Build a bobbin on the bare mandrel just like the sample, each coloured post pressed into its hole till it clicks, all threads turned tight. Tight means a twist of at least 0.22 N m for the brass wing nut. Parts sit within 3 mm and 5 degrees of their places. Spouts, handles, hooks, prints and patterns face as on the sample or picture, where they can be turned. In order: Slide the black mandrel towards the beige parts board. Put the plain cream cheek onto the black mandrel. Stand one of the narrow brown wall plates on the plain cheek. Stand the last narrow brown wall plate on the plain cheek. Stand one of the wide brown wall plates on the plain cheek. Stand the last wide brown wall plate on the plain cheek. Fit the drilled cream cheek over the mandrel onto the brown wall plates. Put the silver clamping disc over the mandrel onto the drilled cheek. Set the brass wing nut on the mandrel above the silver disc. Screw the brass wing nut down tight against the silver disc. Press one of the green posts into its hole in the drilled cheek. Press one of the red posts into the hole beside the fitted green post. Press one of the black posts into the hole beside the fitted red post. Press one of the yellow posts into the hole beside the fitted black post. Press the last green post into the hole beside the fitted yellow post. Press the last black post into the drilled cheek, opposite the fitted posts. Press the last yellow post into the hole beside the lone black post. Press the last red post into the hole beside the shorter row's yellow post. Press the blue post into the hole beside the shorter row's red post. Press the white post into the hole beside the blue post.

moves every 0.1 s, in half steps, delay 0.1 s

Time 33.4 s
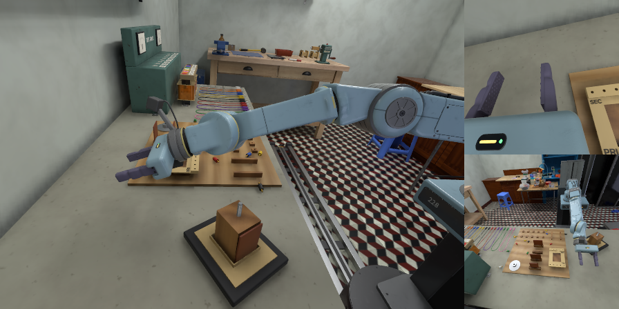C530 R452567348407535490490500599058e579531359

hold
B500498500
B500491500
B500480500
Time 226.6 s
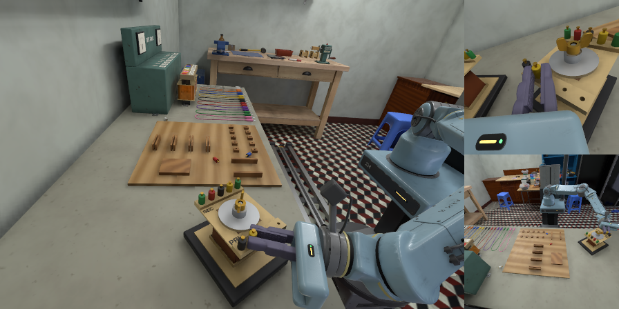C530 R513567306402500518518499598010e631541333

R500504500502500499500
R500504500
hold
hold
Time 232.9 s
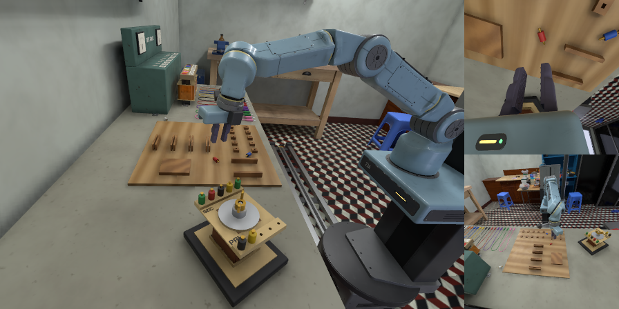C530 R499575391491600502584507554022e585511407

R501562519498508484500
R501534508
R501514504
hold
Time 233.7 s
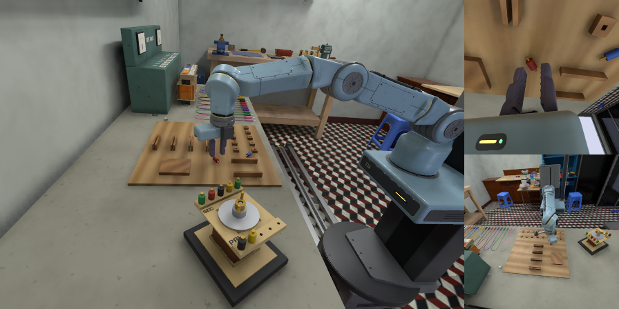C530 R499587395502600500587499549022e578528409

R492526496
R497520499
R500514500
hold
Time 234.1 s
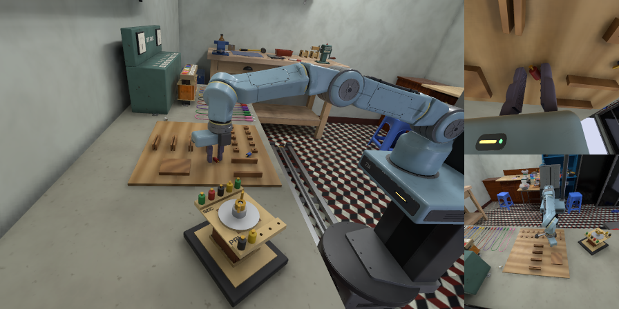C530 R498592395501600499588500547022e577532409

hold
hold
R500502500500500500478
hold
hold
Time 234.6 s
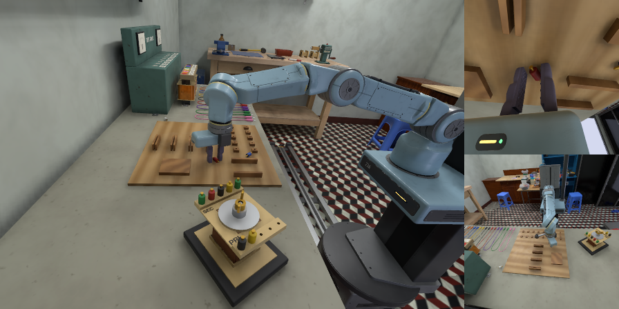C530 R498592394500600499588500547019e577532409

hold
hold
hold
hold
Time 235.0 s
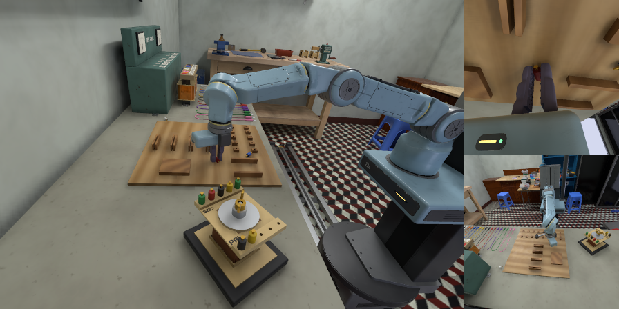C530 R498592394500600499588500547010e577532409

hold
R502480499502500499500
R501452497506500500500
R505418490518500504500
R509400478533502509500
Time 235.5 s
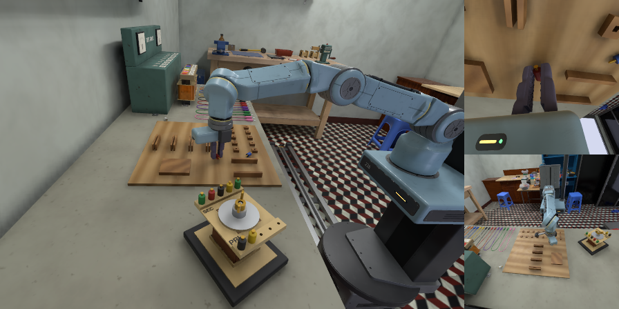C530 R498587394500600501588499547010e578531408

R513392459549500518500
R514398441561498526500
R517414425564492534500
R516432417561488539500
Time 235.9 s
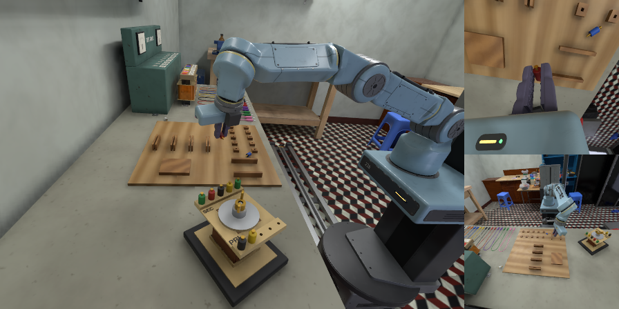C530 R500565386488593535589495546010e584522392

R518448406555482544500
R520462394550474548500
R525470384544466550500
R525482378540458549500
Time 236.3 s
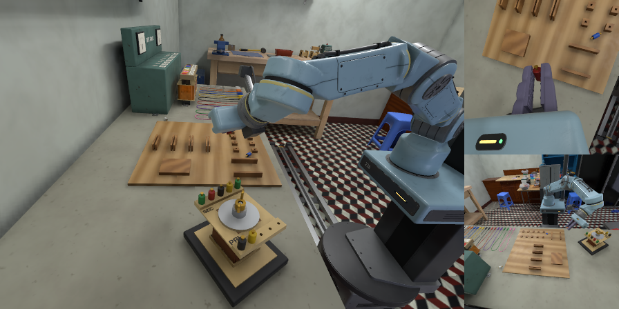C530 R504553366455562564583502556010e600514369

R525494373533452548500
R527502371527446543500
R525506378523440538500
R524510382518436532500
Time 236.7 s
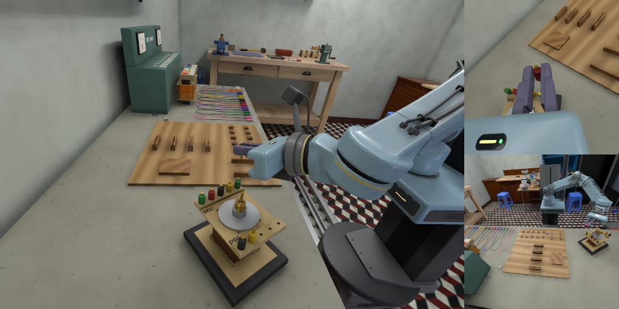C530 R510551339418524552556509583010e619513351

R524514397515440524500
R519520420512448515500
R515522437509454507500
R509526454508462504500
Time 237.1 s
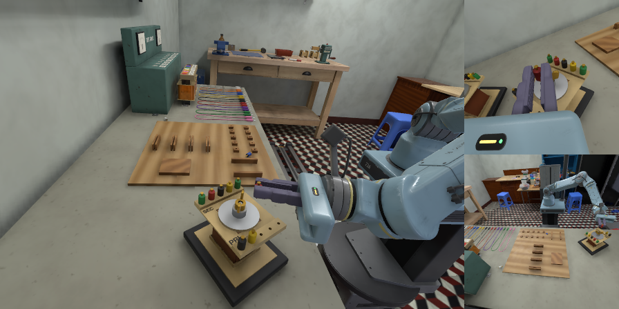C530 R515554316401503512512505599010e632517340

R507534472505476502500e509526484
R502532489501488502500
R500518496
R498504501500500500500
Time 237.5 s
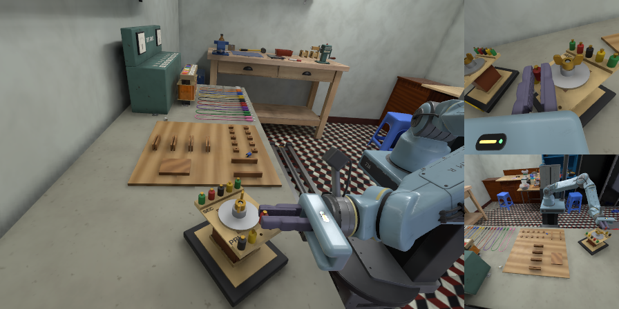C530 R517561309400500492492501600010e635521337

hold
hold
R500510500499500498500
R502520499500500496500
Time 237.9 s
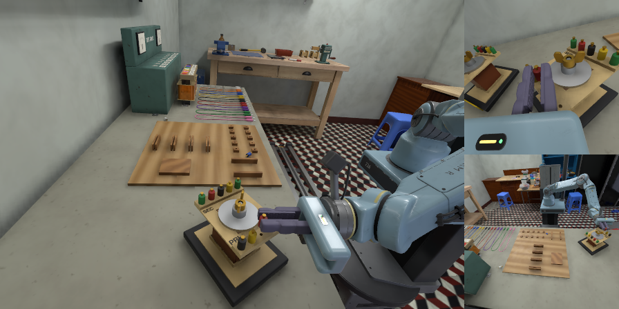C530 R516561309400501492492500600010e635522337

R502520499
R502516499
R500510500
hold
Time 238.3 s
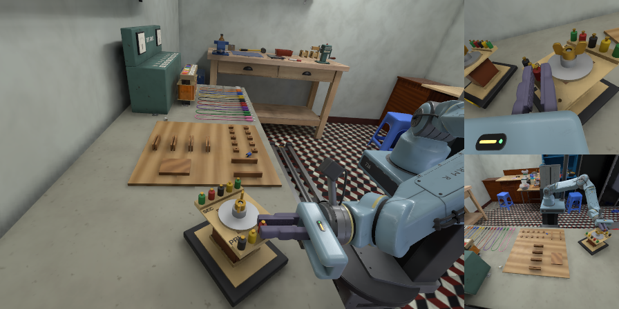C530 R517565309400502492492500600010e634523336

hold
hold
R500504500
R500508500
R500512500
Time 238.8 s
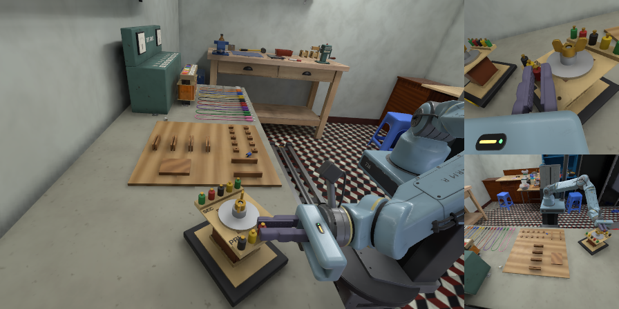C530 R517566309400502492492501600010e634524336

R500516500
R500522500
R500526500
R500530500
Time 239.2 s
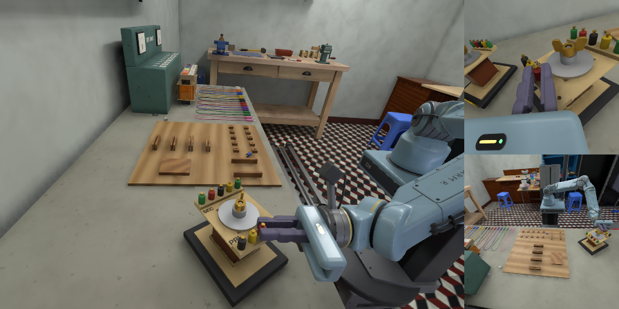C530 R517566309400500492492501600010e634525336

R499536498
R497540499504500494500
R497504499502500499500
hold
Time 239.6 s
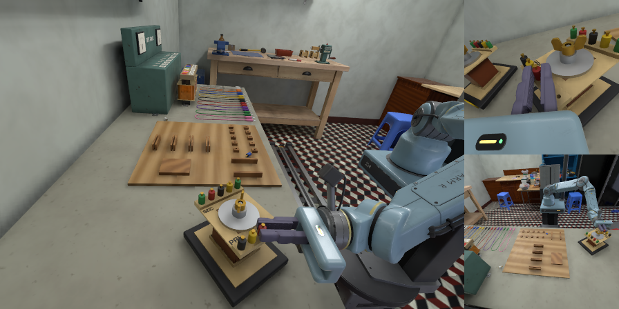C530 R517567309400499492492502600011e634526336

R497500499499500498500
hold
hold
hold
R497500499500500500510
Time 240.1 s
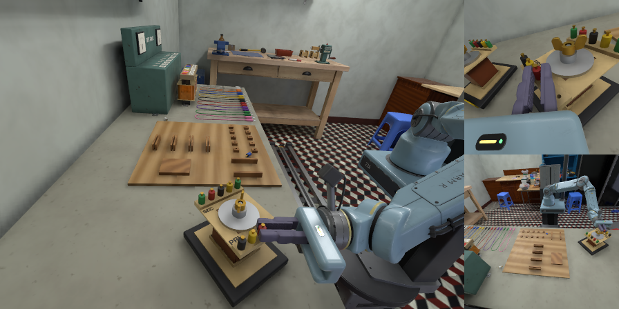C530 R517567309400500493493501600010e634526336

R497500499500500500506
hold
hold
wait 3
Re486482514
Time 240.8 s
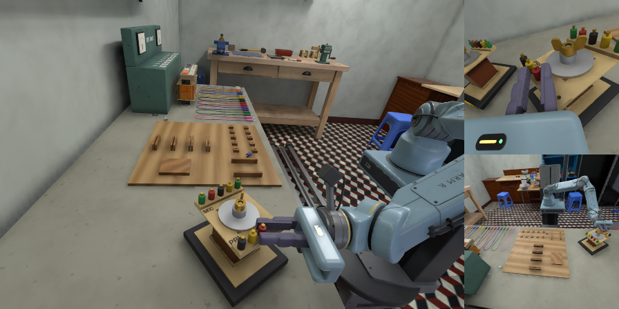C530 R517567309400500493493501600017e634526336

Re472472523
Re471472526
Re471476526
R500502500e471480526
